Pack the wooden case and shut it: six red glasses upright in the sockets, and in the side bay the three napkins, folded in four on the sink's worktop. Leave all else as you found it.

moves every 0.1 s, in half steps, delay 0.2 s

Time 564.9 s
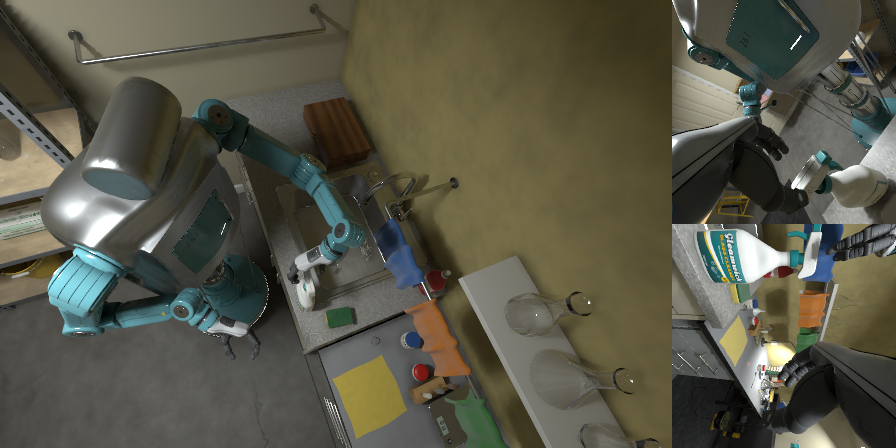C565 R475766256524563426597479513045t515516625i521577625m504577626e371755278 L519744312507597475596500527056t515488624i521418625m504418625e515721387

L503526494t500497500i500502500
L503530494t500496500i500502500
L503530494t501491499i500506500m500504500
L503528494t500499500i500501500m500501500
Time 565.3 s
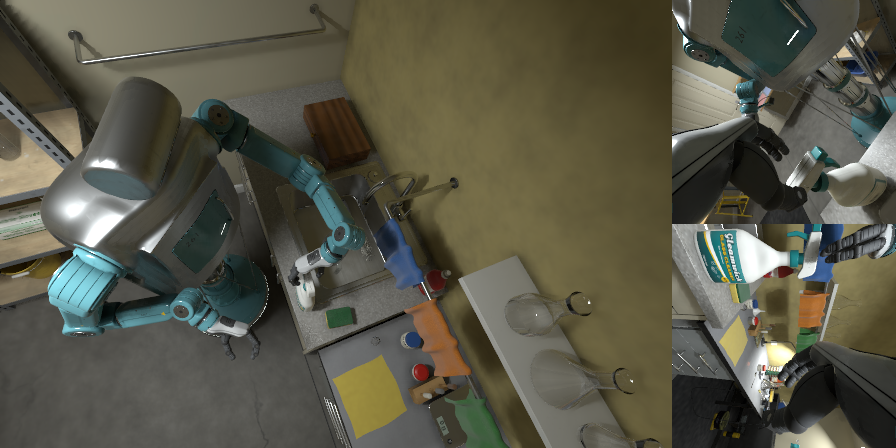C565 R475766256524563426597479513045t515516625i521577625m504577626e371755278 L520748311507597475596500527050t515485624i521420625m504419625e514722386

L502522495t500494499i500504500m500503500
L502516495t499504500i500499500m500501500
L501512497
hold
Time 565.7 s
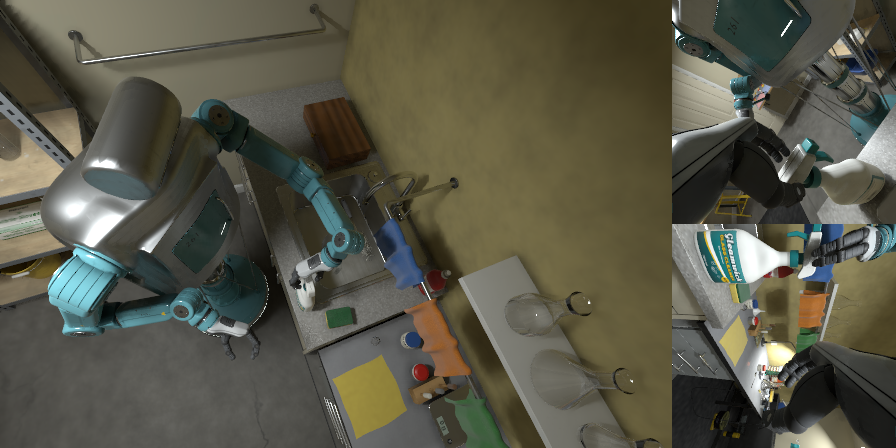C565 R475766256524563426597479513045t515516625i521577625m504577626e371755278 L521754309507597475596500527043t515481624i521423625m504422625e513724385

hold
hold
Lt500495500i500504500m500505500
hold
L500502500i500504500m500505500
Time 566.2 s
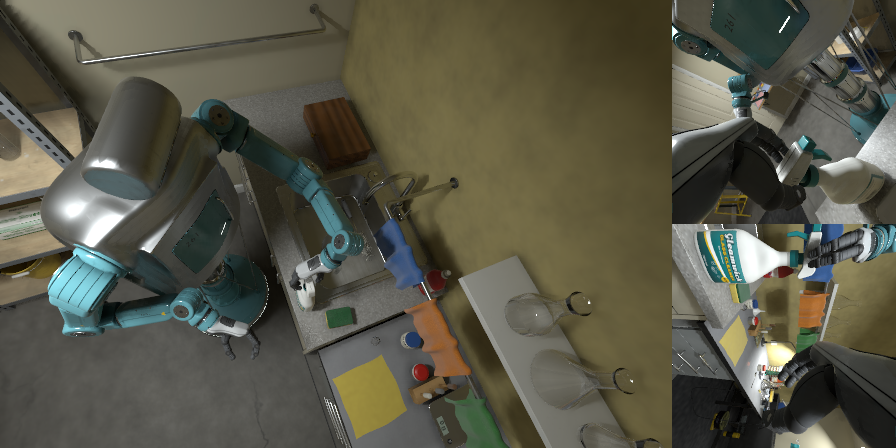C565 R475766256524563426597479513045t515516625i521577625m504577626e371755278 L521755309507597475596500527046t515483624i521423625m504423625e512724385

Lt500496500i500504500m500505500
Lt500497500i500504500m500505500
Lt500497500i500504500m500505500
Lt500497500i500504500m500505500
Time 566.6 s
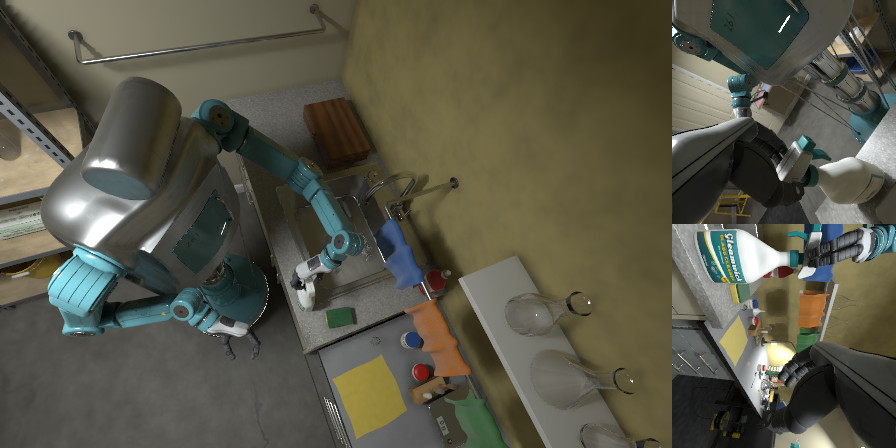C565 R475766256524563426597479513045t515516625i521577625m504577626e371755278 L521755309507597475596500527036t515479624i521427625m504428625e512724385

Lt500497500i500504500m500505500
Lt500497500i500504500m500505500
Lt500496500i500504500m500505500
Lt500496500i500504500m499500500
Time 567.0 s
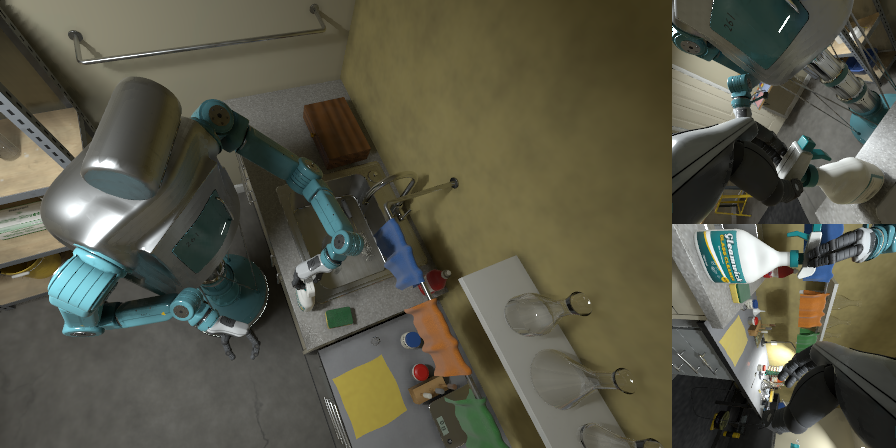C565 R475766256524563426597479513045t515516625i521577625m504577626e371755278 L521755309507597475596500527027t515475624i521433625m504435625e512724385

Lt500501500i500504500
Li500502500
Lt501486497i500507498m501507498
Lt503472491i499516494m501511496
Lt504462484i499523490m501514494
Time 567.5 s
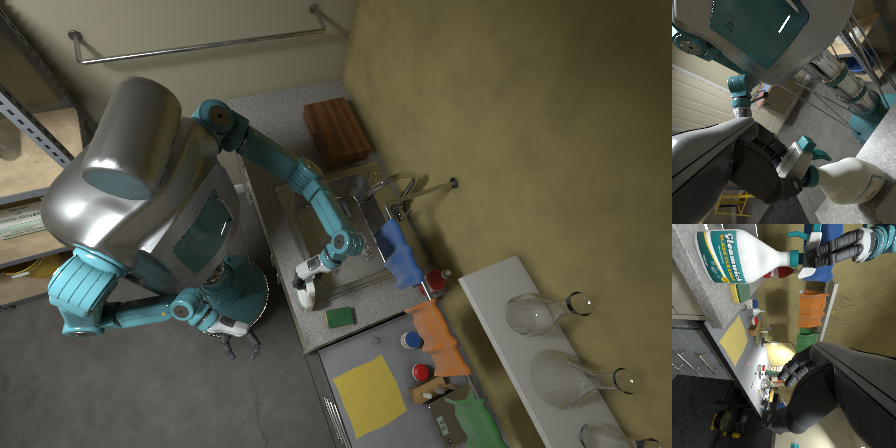C565 R475766256524563426597479513045t515516625i521577625m504577626e371755278 L521755309507597475596500527023t515474624i521437625m504436625e512724385

hold
Lt504464484i499524490m500515494
hold
hold
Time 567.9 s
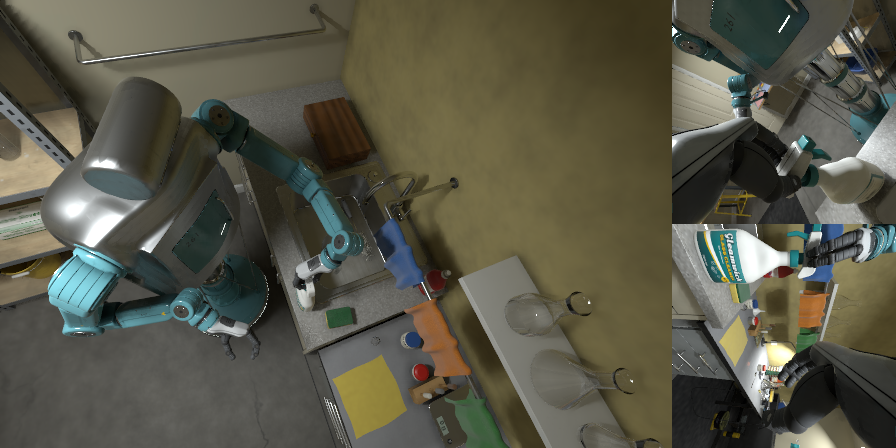C565 R475766256524563426597479513045t515516625i521577625m504577626e371755278 L521755309507597475596500527018t516470624i524438625m504438625e512724385

Lt504462483i491519491
hold
Lt507461482
L502498499
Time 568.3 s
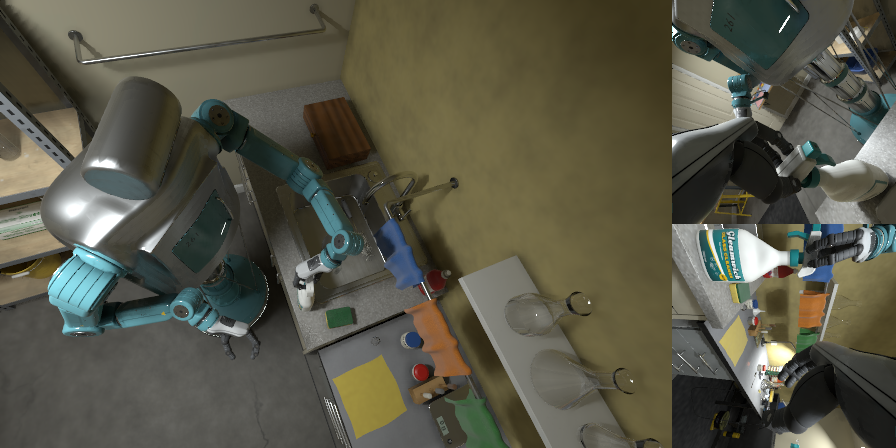C565 R475766257524563426597479513045t515516625i521577625m504577626e371755278 L521755309507596475596500527018t513472624i526441624m503438625e512724385

L502494499
L500488500
L500480500t507463483i497523490m502515493
L499472498500500500500
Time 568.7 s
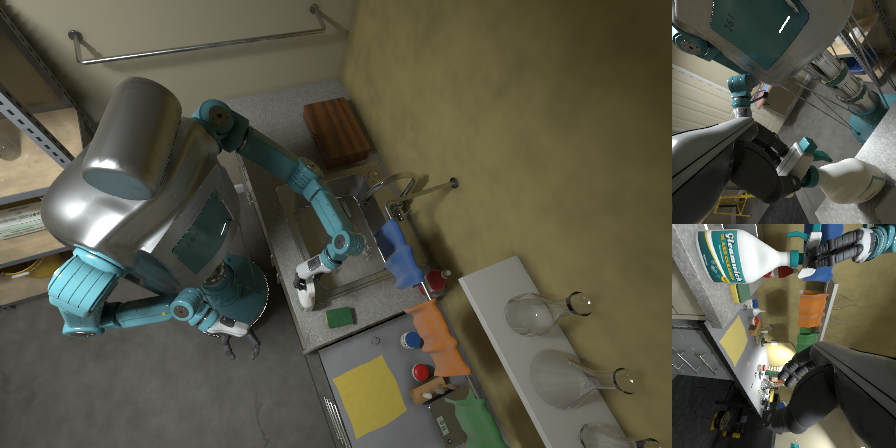C565 R476766256524563426597479513045t515516625i521577625m504577626e371755278 L521755309507597475596500527018t516471624i523438625m503438626e512724385

L497470499
L498468501
L501470502t501464483i502525489m501512494
L500480500
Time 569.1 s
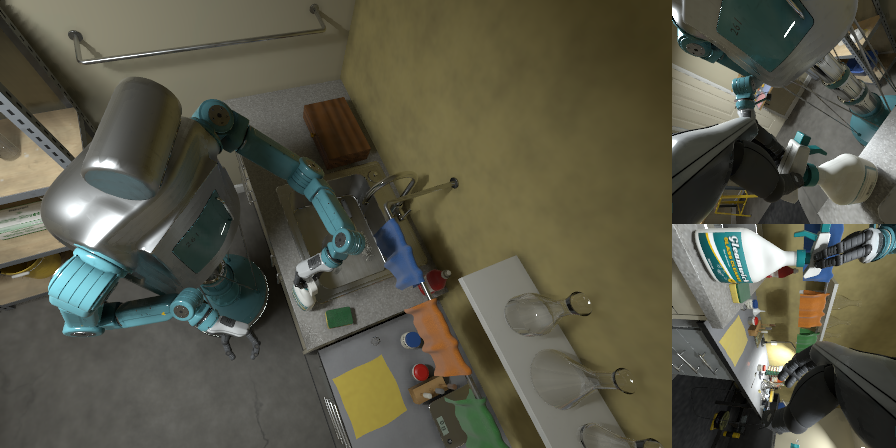C565 R475766256524563426597479513045t515516625i521577625m504577626e371755278 L521750309507597475596500527016t521470624i517437625m503441625e513722384

L498488501t498465484m501510495
hold
Lt497465484
L500496500
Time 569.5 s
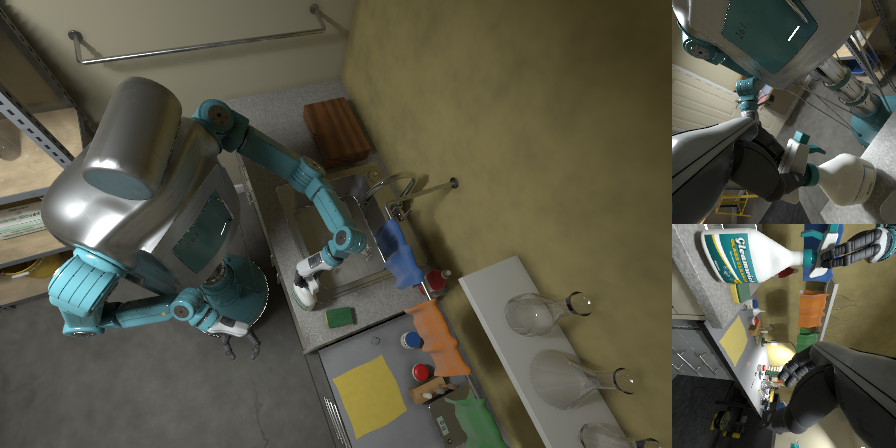C565 R476766256524563426597479513045t515516625i521577625m504577626e371755278 L521748309507597475596500527016t520470624i517437625m503441625e514721384

hold
Lt497465484
hold
hold
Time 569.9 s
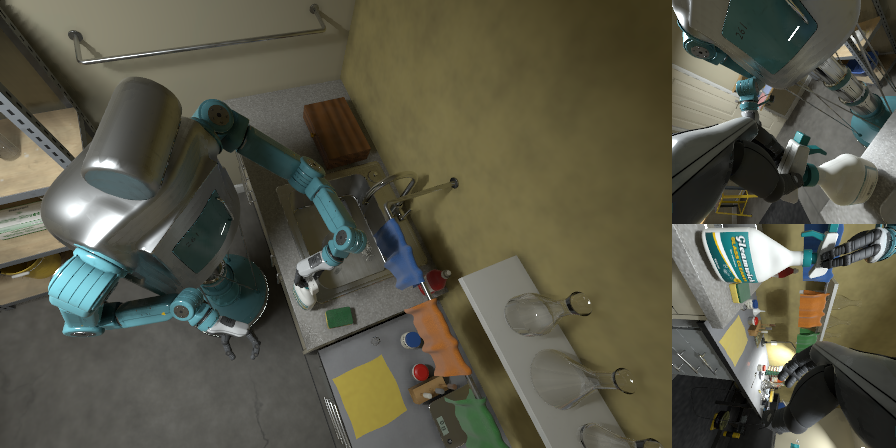C565 R475766256524563426597479513045t515516625i521577625m504577626e371755278 L521748309507597475596500527017t519470624i518437625m503440625e514721384

Lt497465484m502512494
hold
hold
hold
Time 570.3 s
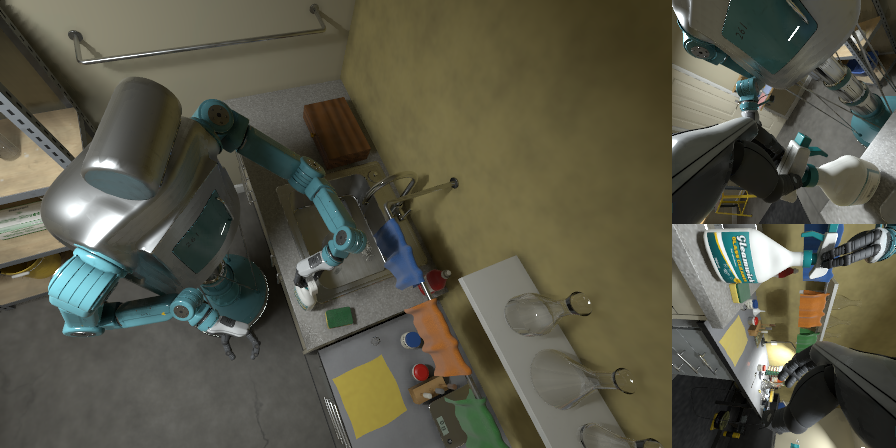C565 R475766256524563426597479513045t515516625i521577625m504577626e371755278 L521748309507597475596500527017t516470624i518437625m504439625e514721384

hold
hold
hold
hold
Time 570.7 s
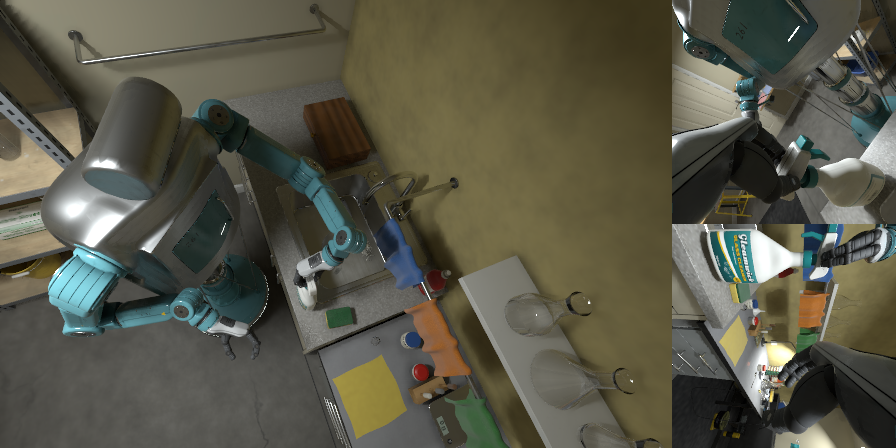C565 R475766256524563426597479513045t515516625i521577625m504577626e371755278 L521748309507597475596500527017t514470624i518437625m504438626e514721384

hold
hold
hold
hold
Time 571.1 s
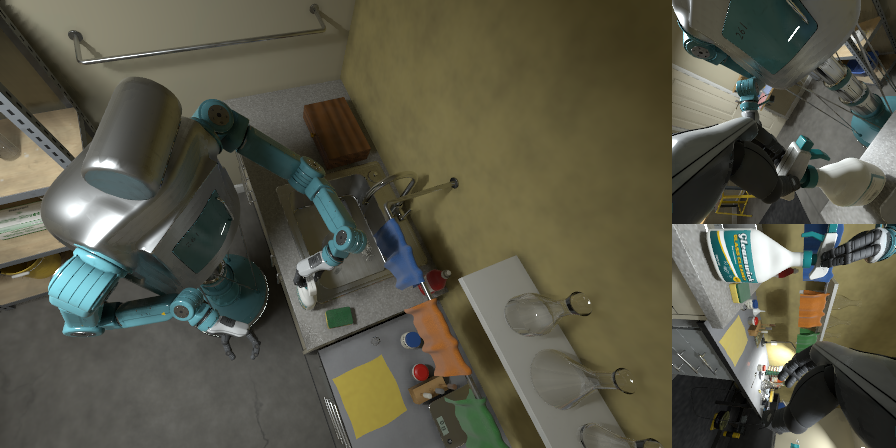C565 R475766256524563426597479513045t515516625i521577625m504577626e371755278 L521748309507597475596500527018t514470624i518437625m504438626e514721384

hold
hold
hold
hold
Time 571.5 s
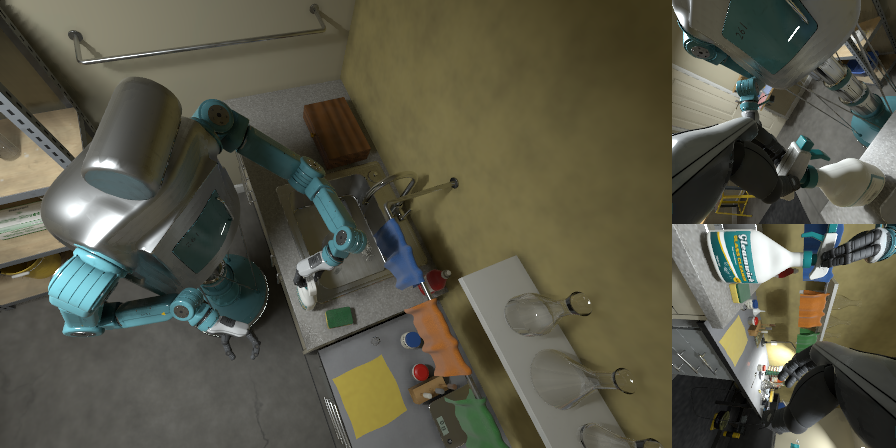C565 R475766256524563426597479513045t515516625i521577625m504577626e371755278 L521748309507597475596500527018t514470624i518437625m504438626e514721384

L503494505500496500500
L507494512499492498500
L511494519499490498500t501465484m500515493
L514494524500486500500
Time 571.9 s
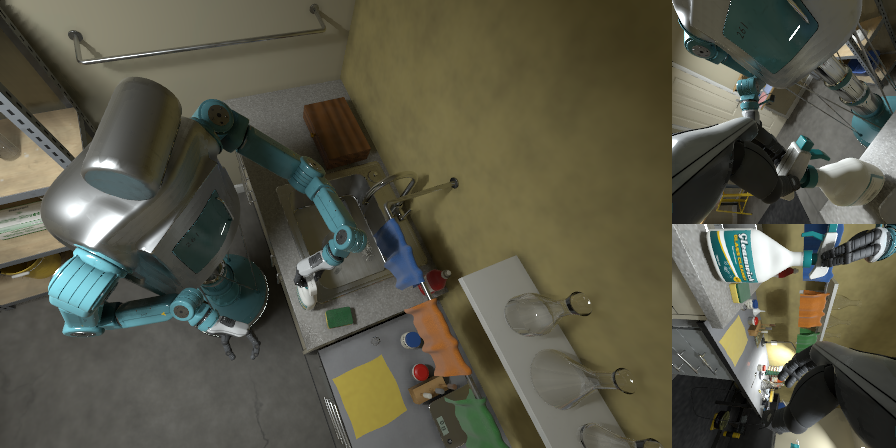C565 R475766256524563426597479513045t515516625i521577625m504577626e371755278 L521748309507597476596500529018t514470624i518438625m504438626e514721385

L519494531500482500500
L520494537500480500500
L523494545500476500500
L524494551500470500500
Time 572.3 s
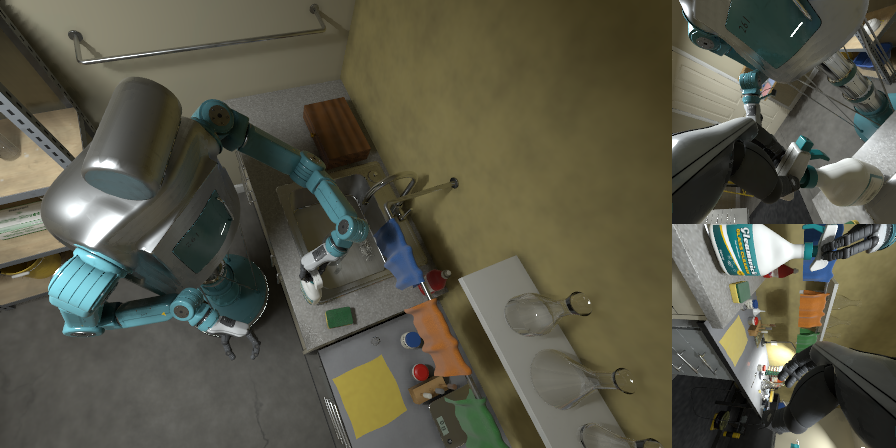C565 R476766256524563426597479513045t515516625i521577625m504577626e371755278 L525748315511597476592500540017t513470624i518437625m503438625e514723391

L524492560500466500500
L522494565500464500500
L520494569500464500500
L518494570500464500500
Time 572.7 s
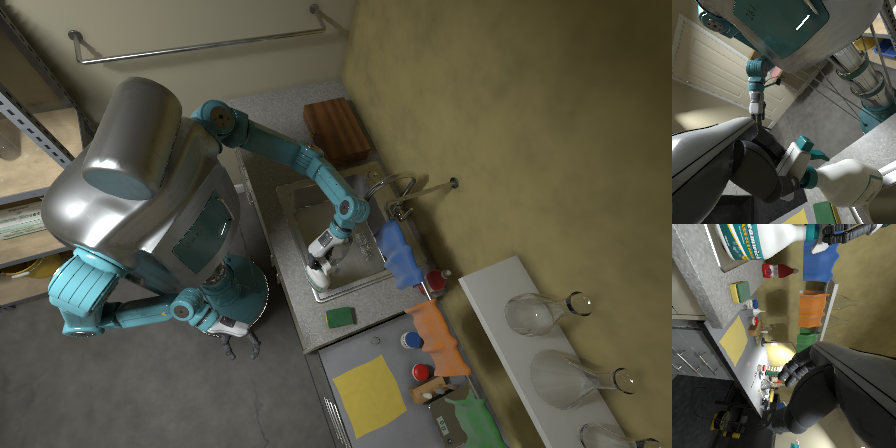C565 R476766256524563426597479513045t515516625i521577625m504577626e371755278 L530747326515597479581500559017t513470624i518437625m503438625e513725403

L514492570500462500500
L509494570500462500500
L508494571500464500500
L506494572500464500500
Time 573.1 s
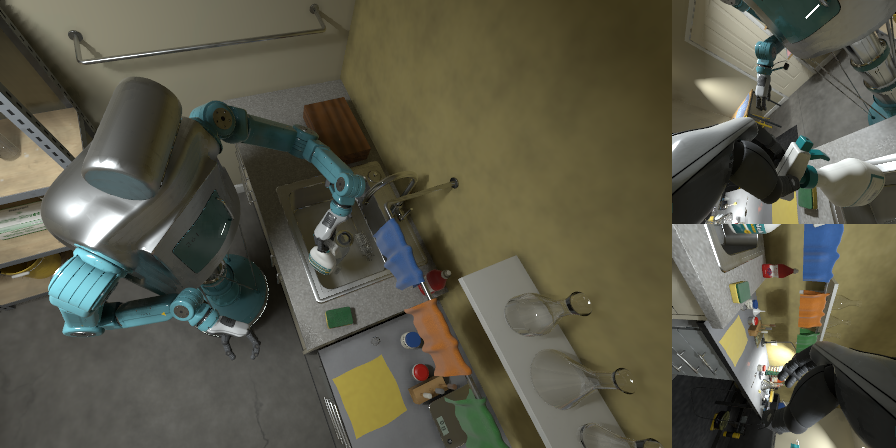C565 R476766256524563426597479513045t515516625i521577625m504577626e371755278 L534747341520597484561500579017t513470624i518438625m503438625e509726419

L503494571500462500500
L500494573500462500500
L497496573500464500500
L495496574500464500500
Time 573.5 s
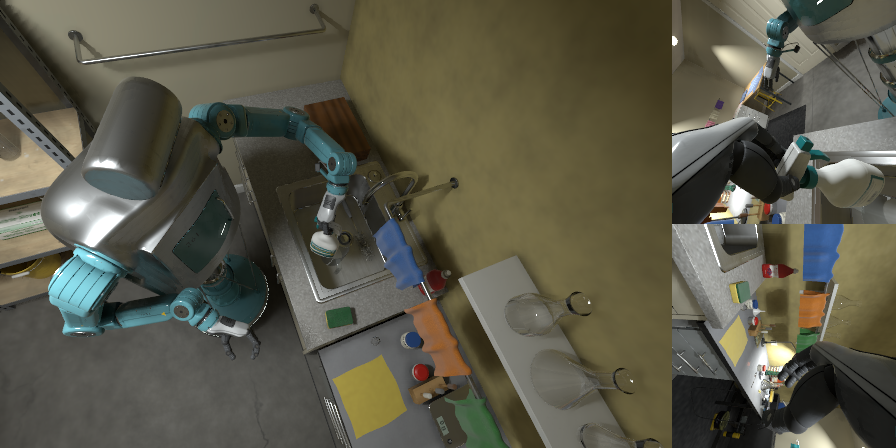C565 R476766256524563426597479513045t515516625i521577625m504577626e371755278 L536747357524597490537500593017t513470624i518438625m503438625e501724436

L493496575500462500500e446446580
L492494573500462500500e445428578
L490494565502466499500e450424567
L490494556502472499500e453448547
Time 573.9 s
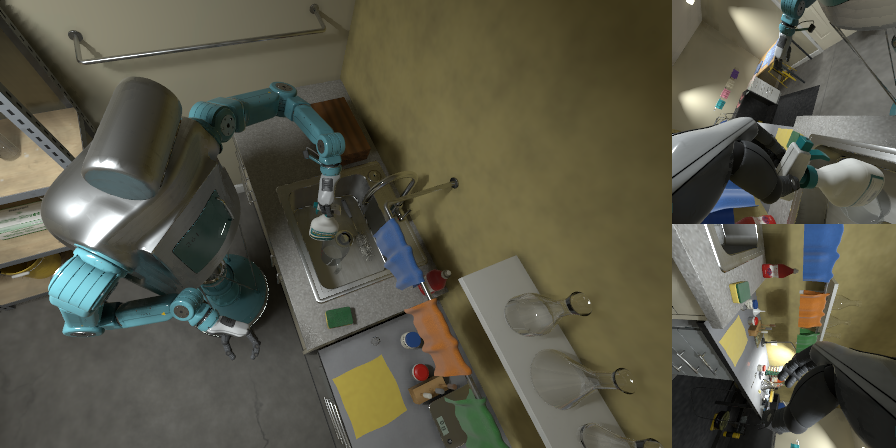C565 R476766257524563426597479513045t515516625i521577625m504577626e371755278 L535747375526597498507501600017t513470624i518438625m503438625e487712457

L491494553500472500500e446494530
L492494559500468500500
L488494569500464500500
L486494574502462499500
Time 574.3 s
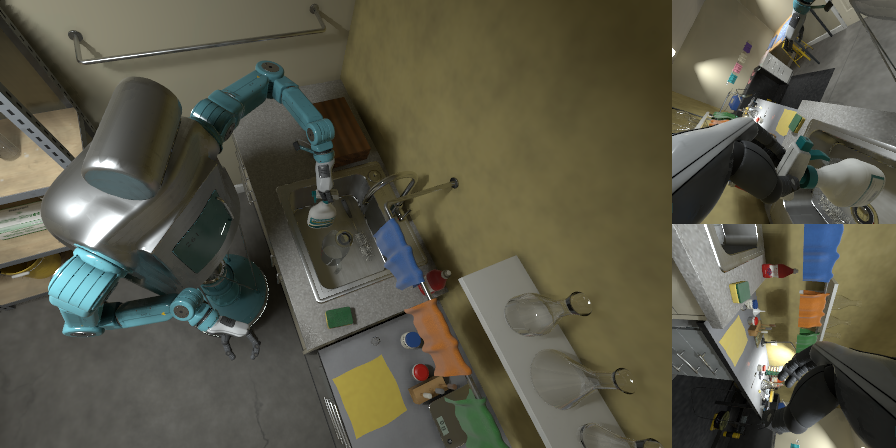C565 R476766256524563426597479513045t515516625i521577625m504577626e371755278 L533747385526597503488500599017t513470624i518438625m503438625e479707464

L484496575502462499500
L483496573502462499500
L482494571503460501500
L480494571503460501500
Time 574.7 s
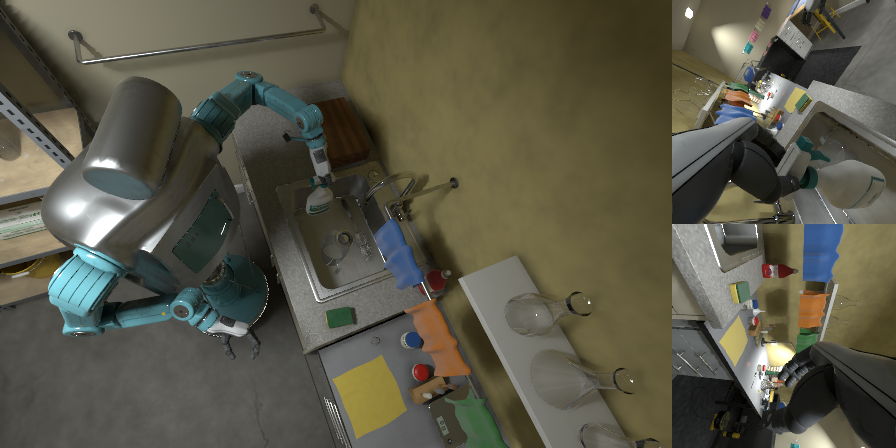C565 R475766257524563426597479513045t515516625i521577625m504577626e371755278 L530746401524597509462501593017t513470624i518438625m503438625e462719465

L479496569500462500500
L478496567500462500500
L476496568503462501500
L476496568503462501500
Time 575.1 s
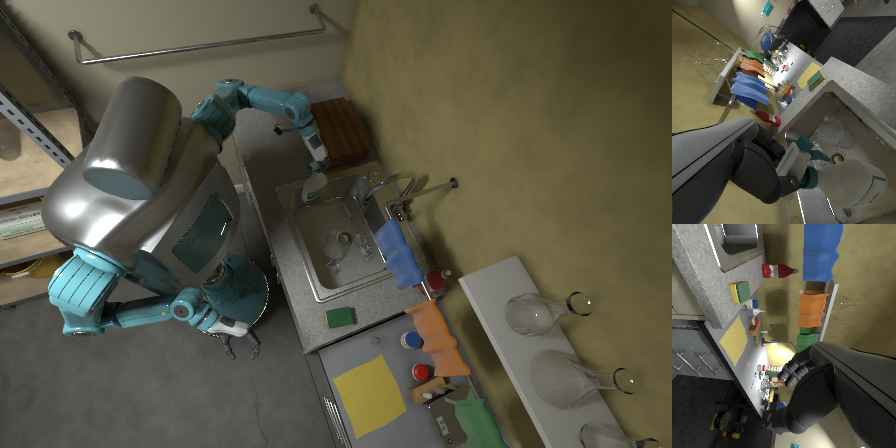C565 R475766257524563426597479513045t515516625i521577625m504577626e371755278 L526746416521597515438501578017t513470624i518438625m503438626e448726462

L475496566500462500500
L472496566500464500500
L472496566500464500500
L470496565503462501500
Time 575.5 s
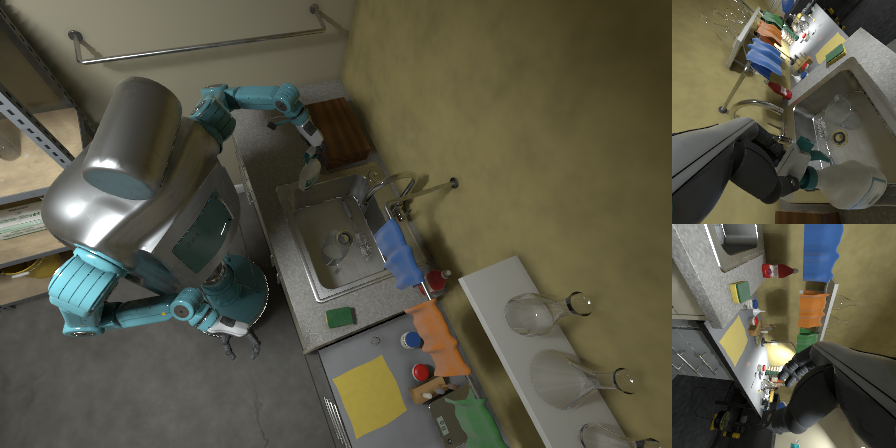C565 R475766257524563426597479513045t515516625i521577625m504577626e371755278 L520746431515597520419501558017t513470624i518438625m503438626e436730458

L470496565503462501500
L470496565502462499500
L470496565500462500500
L470496565501462502500
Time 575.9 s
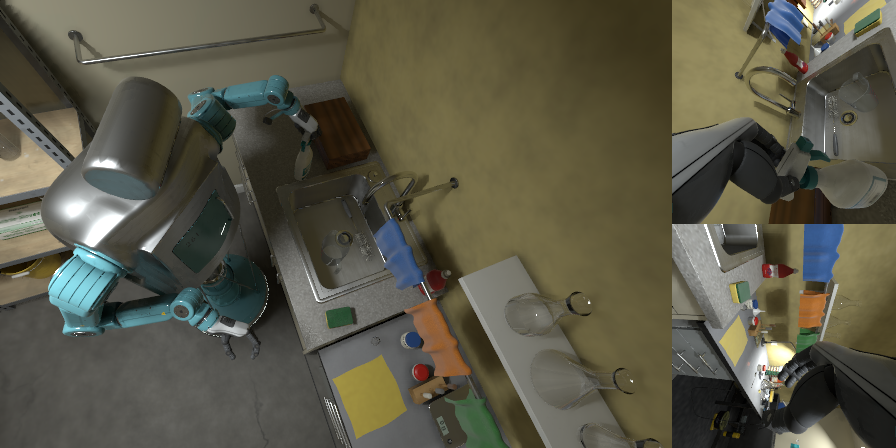C565 R475766257524563426597479513045t515516625i521577625m504577626e371755278 L513747447509597524405501531017t512470624i518438625m503438626e424732453

L470496565501462502500
L470498565500464500500
L469498563502464499500
L467496564503462501500
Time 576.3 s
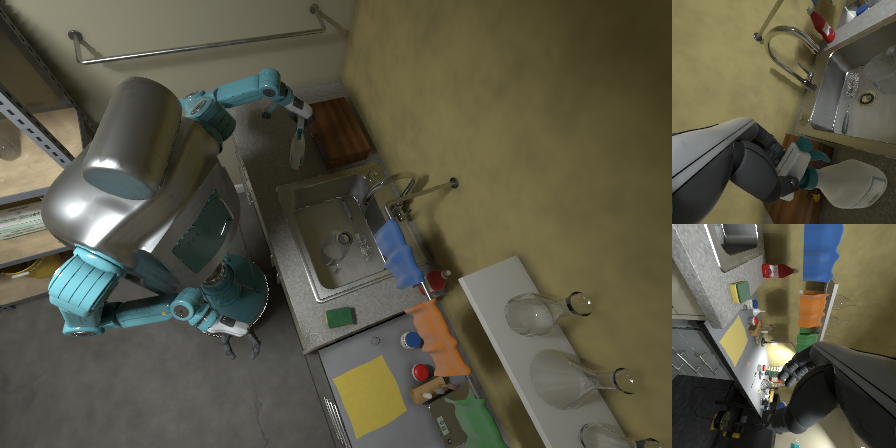C565 R475766257524563426597479513045t515516625i521577625m504577626e371755278 L506747461501597525400500504017t512470624i518438625m503438626e419733449

L468496566501462502500
L470498565500462500500
L470498565502462499500
L471498567503462501500
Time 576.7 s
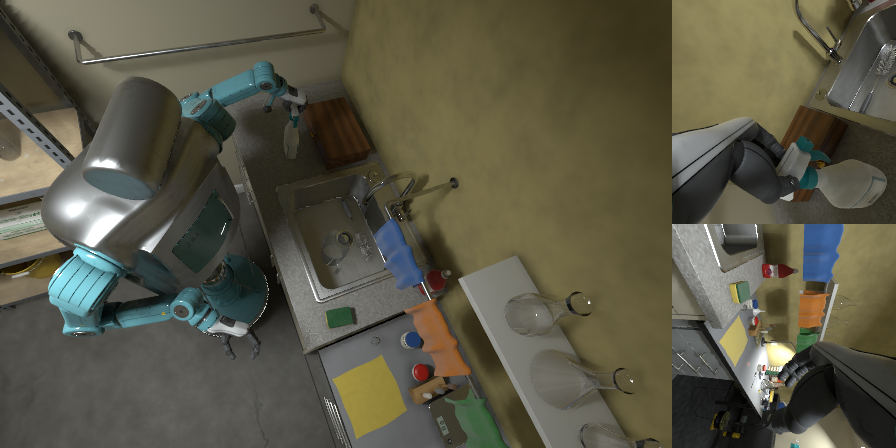C565 R475766257524563426597479513045t515516625i521577625m504577626e371755278 L500747473495597525402500480017t512470624i518438625m503438626e417734448

L473500563501464502500
L475498557500468500500
L478498551500470500500
L482498546503474501500
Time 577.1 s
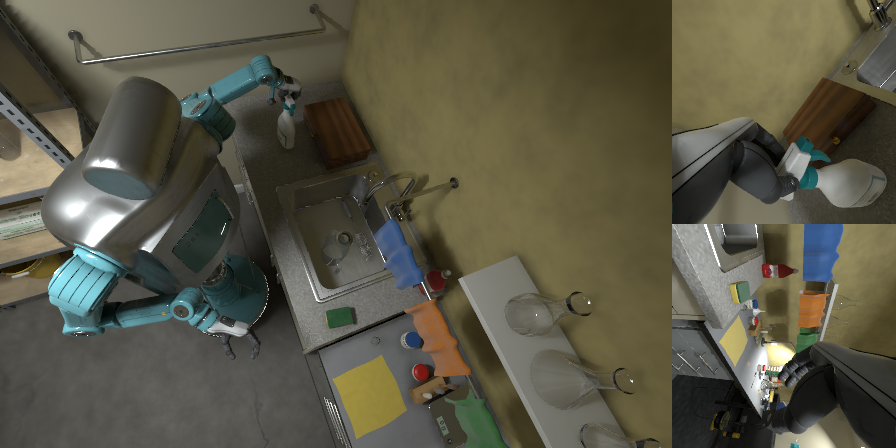C565 R475766257524563426597479513045t515516625i521577625m504577626e371755278 L494748487488597522411500454017t512470624i518438625m503438626e417734447

L486498540503478501500
L488496532500482500500
L489496525500486500500
L492496518502490499500
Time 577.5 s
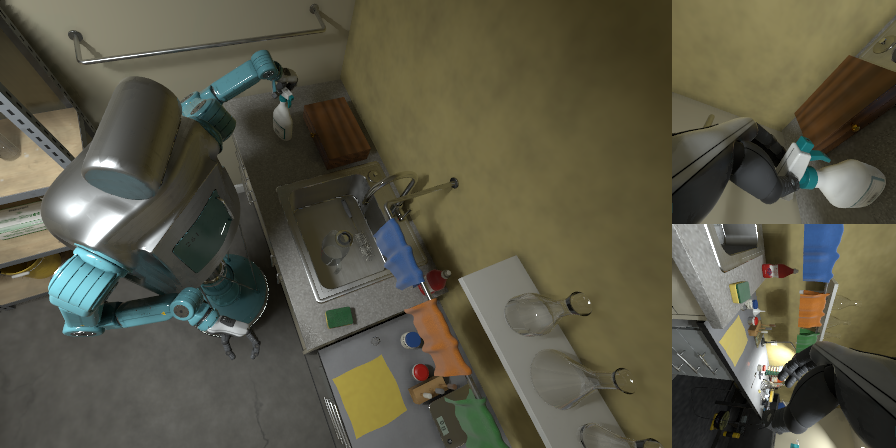C565 R475766257524563426597479513045t515516625i521577625m504577626e371755278 L490749497484597520421500439017t512470624i518438625m503438626e418734448

L495496512503492501500
L498496505501496502500
hold
hold
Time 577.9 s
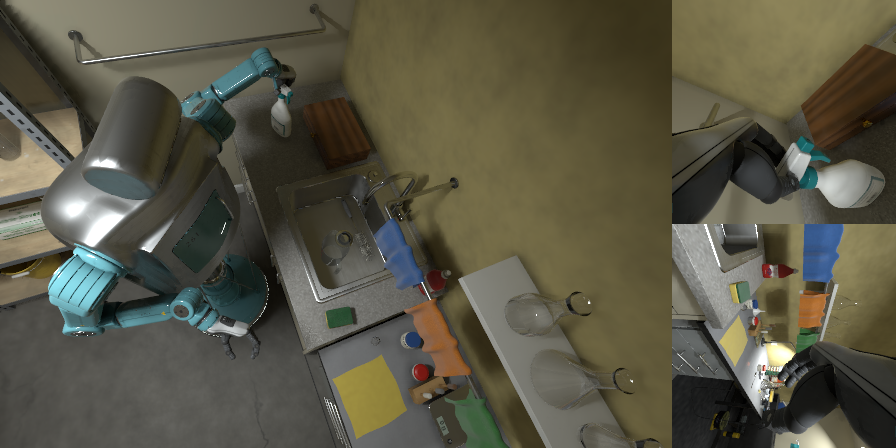C565 R475766257524563426597479513045t515516625i521577625m504577626e371755278 L489749501483597520426500433017t512470624i518438625m503438626e419734449

hold
hold
hold
L501492497t503465485i502525489
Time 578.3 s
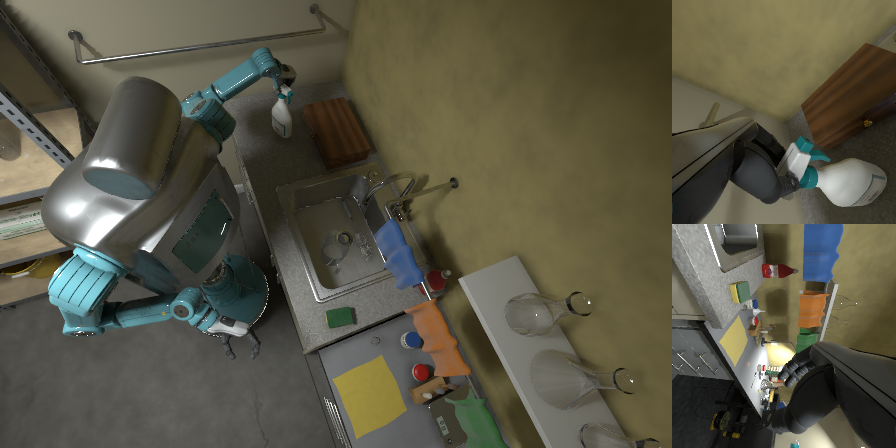C565 R475766257524563426597479513045t515516625i521577625m504577626e371755278 L489749501483597519426500433017t512470624i518438625m503438626e419734449

hold
L499494498
Lt504464484i500522490
hold
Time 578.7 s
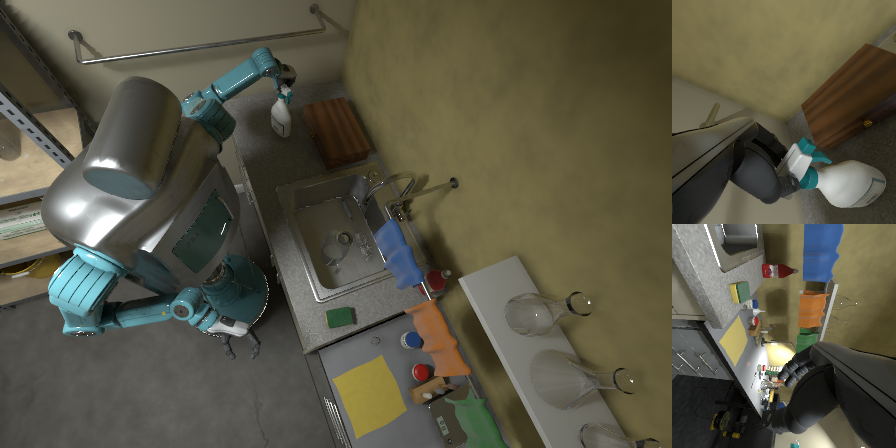C565 R475766257524563426597479513045t515516625i521577625m504577626e371755278 L489749501483597519426500433018t512471624i520439625m503438625e419734449

Li500521491
L501498497
L501502497t505464484i498519492
L501506497i496515494m501516492
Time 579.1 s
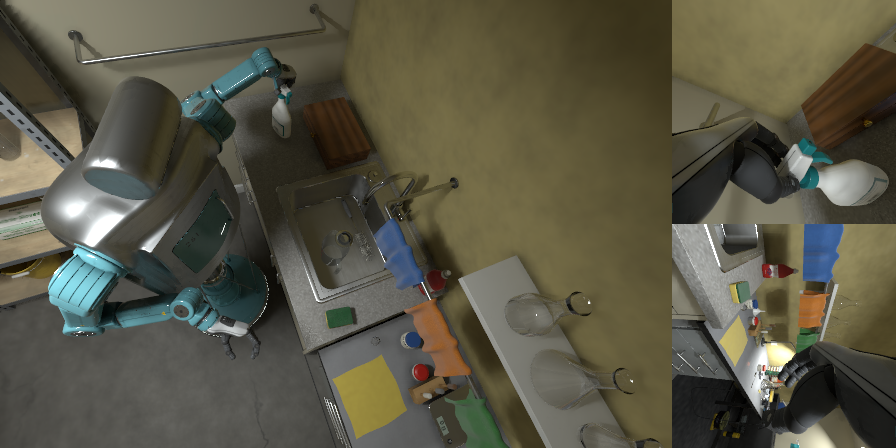C565 R475766257524563426597479513045t515516625i521577625m504577626e371755278 L489750501483597520426500433018t512471624i525440625m504438626e419734449

L499508498
L499508498t506464484i498518492
L499508498
L501508497
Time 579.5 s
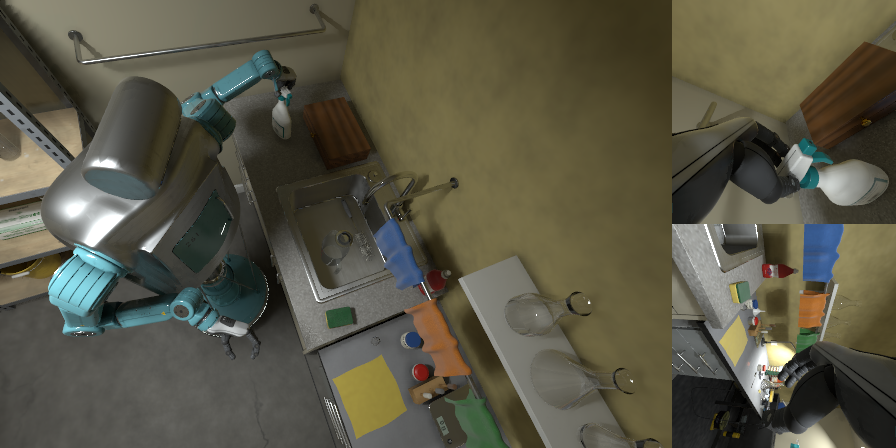C565 R475766257524563426597479513045t515516625i521577625m504577626e371755278 L489752501483597520426500433018t513471624i524439625m504438625e419734448

L501506497
L502504499
L500502500t506463483i496517493
L499500498
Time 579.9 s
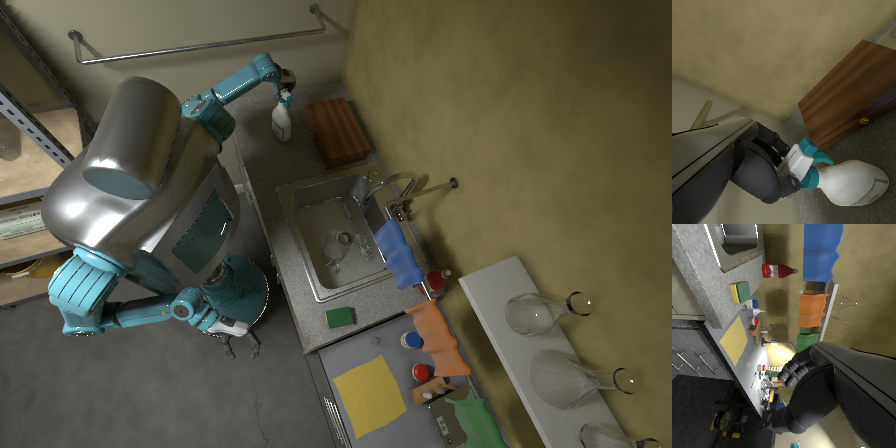C565 R475766257524563426597479513045t515516625i521577625m504577626e371755278 L489754500483597519426500433018t513471624i524439625m504438625e419736447

L499500498
L499502498t507464483i498520491
hold
Lt506464484i499522491m501515493
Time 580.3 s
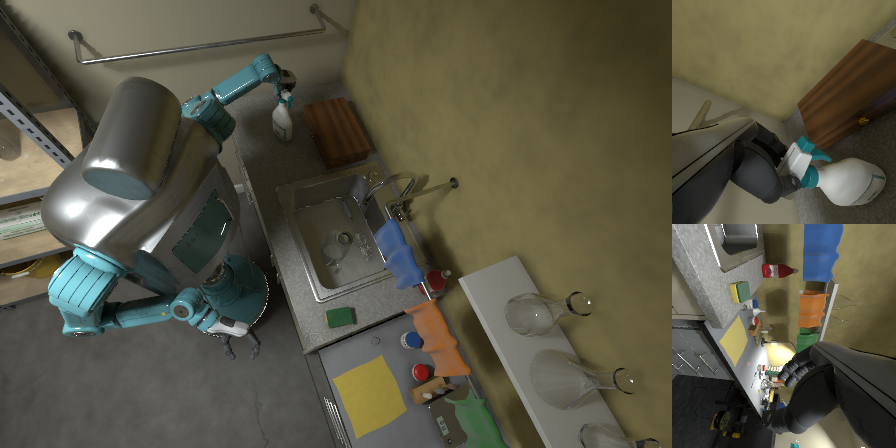C565 R475766256524563426597479513045t515516625i521577625m504577626e371755278 L489755500483597520426500433018t514471624i521438625m504438625e419736447

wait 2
L500504500t502478492i500514495m501509496
Lt500496499i499503499m500502499
Lt500501500i499499500m500499500
Lt500501500i499498500m500498500
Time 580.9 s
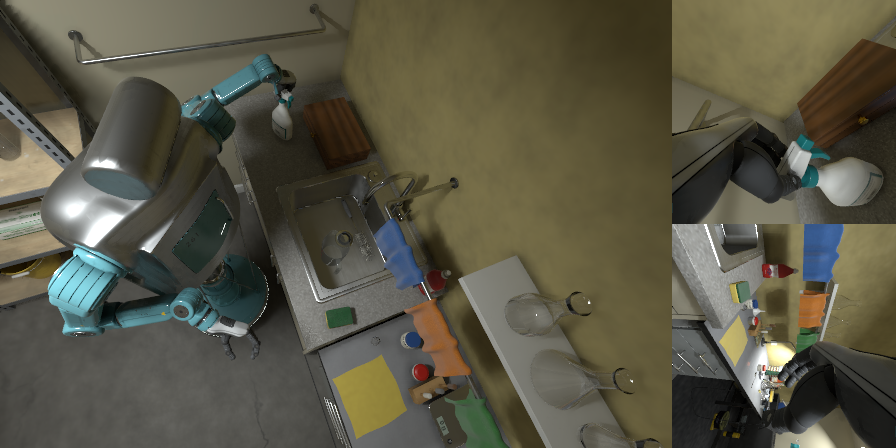C565 R475766256524563426597479513045t515516625i521577625m504577626e371755278 L489755500483597520426500433018t516471624i522437625m503439625e419736447

Lt500501500i500498500m500498500
Lt500502500i500498500m500498500
Lt500507500i500493500m500492500
Lt500511500i500488500m500488500
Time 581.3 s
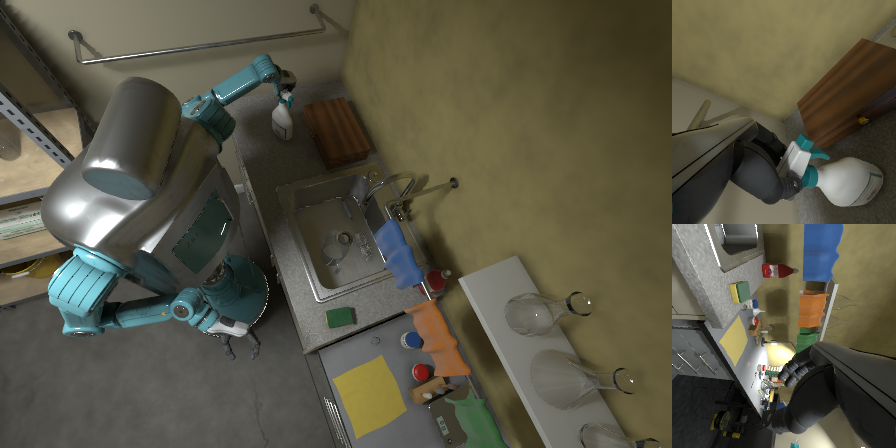C565 R475766256524563426597479513045t515516625i521577625m504577626e371755278 L489755500483597520426500433023t515473624i521435625m503436625e419736447

Lt500514500i500484500m501484500
Li500489500m501488500
hold
hold
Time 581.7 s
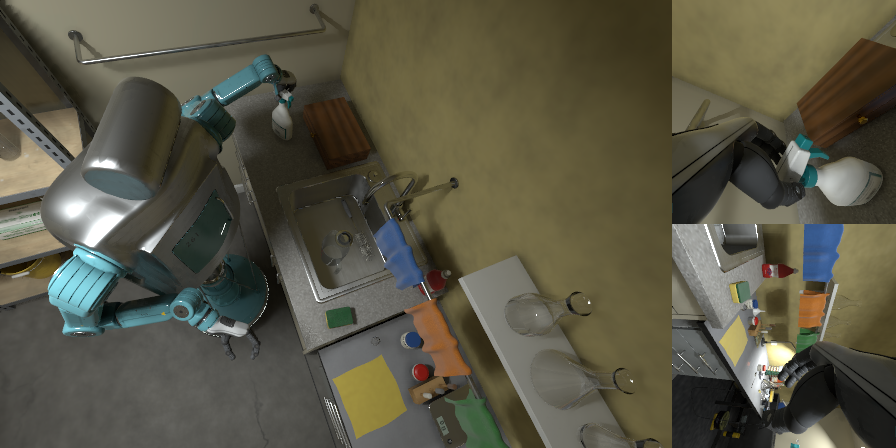C565 R475766256524563426597479513045t515516625i521577625m504577626e371755278 L489756500483597520426500433043t515483624i521424626m503425625e419736447

hold
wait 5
L501502502
hold
hold
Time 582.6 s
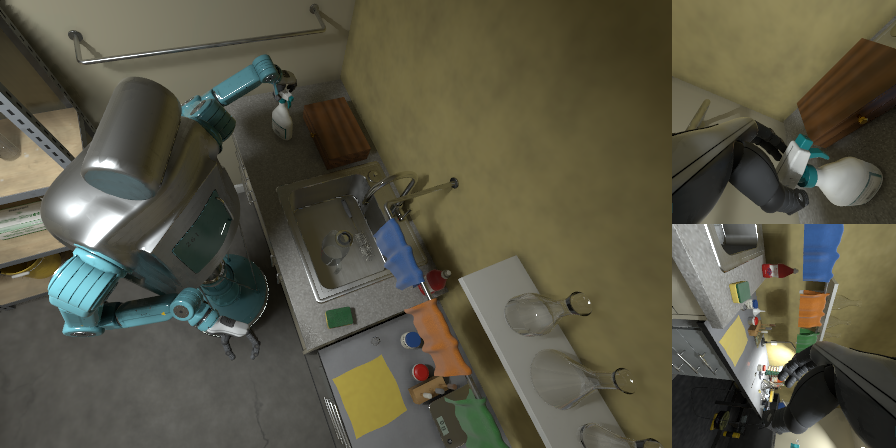C565 R475766256524563426597479513045t515516625i521577625m504577626e371755278 L489756500483597520426500433056t515489624i521418625m504418625e419736447

hold
L501486497
L503472494t500501500i500499500m500499500
L509458491
